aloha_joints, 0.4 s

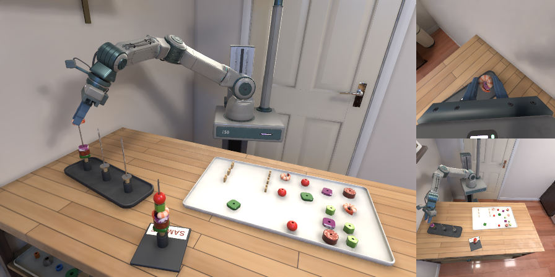R joints 75 61 72 67 -84 63 -127, 578 -545 195, 29 -50 -82, -86 -51 0, 33. Torso joints 547. Camera 1259 -88 471, -90 -5 -42, -7 100 3
[1.317, 1.070, 1.258, 1.173, -1.471, 1.099, -2.217, 0.30, 0.547]

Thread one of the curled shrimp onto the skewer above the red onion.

[1.321, 1.104, 1.193, 1.242, -1.519, 1.018, -2.136, 0.29, 0.547]
